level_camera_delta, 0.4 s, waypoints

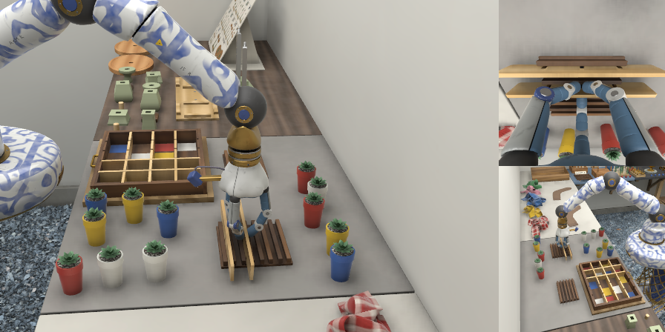R 0 600 949, 0 100 1, 39 -1 92, 7, tips 0 -11 146, 8 4 147, -13 7 147. Base. Camera 639, 1 44 90, 100 -2 0

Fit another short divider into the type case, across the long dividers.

R500487501500500500499t500517491i479488484m523487484 B500500500
